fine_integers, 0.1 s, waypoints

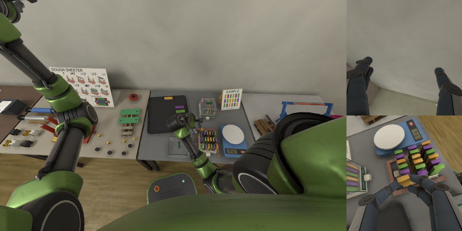R 383 -261 107, -24 -57 -78, -87 48 -8, 19, tips 0 -19 145, 12 20 147, -12 14 145. L 714 346 728, 94 17 28, 26 16 -95, 126, tips 0 75 145, 12 -74 147, -12 -74 147. Base. Head -14 57. Camera 102 -16 781, 53 -13 -84, -24 -97 0
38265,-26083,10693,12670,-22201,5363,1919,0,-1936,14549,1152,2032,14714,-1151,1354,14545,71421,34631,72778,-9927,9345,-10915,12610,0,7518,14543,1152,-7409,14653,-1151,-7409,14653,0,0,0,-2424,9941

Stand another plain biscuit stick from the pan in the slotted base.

37984,-26809,10303,12416,-21622,5893,348,0,-1668,14493,1152,1422,14580,-1151,1482,14602,71405,34587,72794,-9990,9404,-10887,12610,0,7519,14542,1152,-7410,14652,-1151,-7410,14652,24,37,8,-2397,9936
